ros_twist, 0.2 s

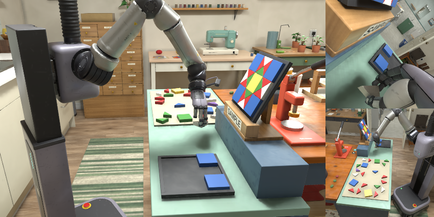R 358 -414 881, 0 0 -100, -58 -81 0, 18, tips 14 23 105, 20 53 105, 5 54 105, -8 36 47. Base. Camera -266 -1042 1269, 55 76 -36, 81 -59 0

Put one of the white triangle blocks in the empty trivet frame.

twist: {linear: {x: -0.030, y: -0.008, z: 0.002}, angular: {x: 0.01, y: 0.01, z: -0.13}}
gripper: {position: 0.003}
thumb: {thumb_x: 0.000, thumb_y: 0.000, thumb_z: 0.000}
index: {index_x: 0.000, index_y: 0.000, index_z: 0.000}
middle: {middle_x: 0.000, middle_y: 0.000, middle_z: 0.000}
ring: {ring_x: 0.000, ring_y: 0.000, ring_z: 0.000}
cmd_vel: {linear: {x: 0.000, y: 0.000}, angular: {z: 0.00}}
